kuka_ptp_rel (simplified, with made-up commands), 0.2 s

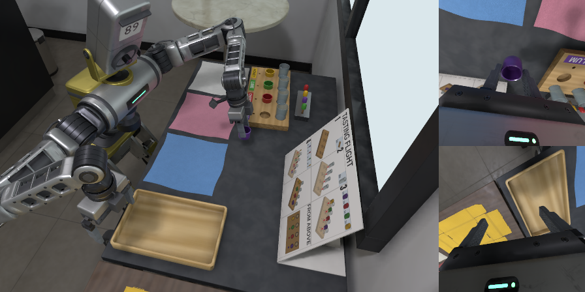R joints 146 84 -115 116 -70 115 -144, 305 -381 982, 0 0 -100, 0 100 0, 110. L joints 111 42 -103 115 90 -82 81, 439 150 884, 26 4 -97, -16 99 -1, 44. Torso joints 271. Base. Camera 697 -627 1665, -28 62 -73, 90 43 1

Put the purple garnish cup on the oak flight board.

L: PTP_REL {A1 0.06, A2 5.87, A3 -0.40, A4 0.60, A5 -0.65, A6 -0.25, A7 -4.49}
L: GRIP(40.0)
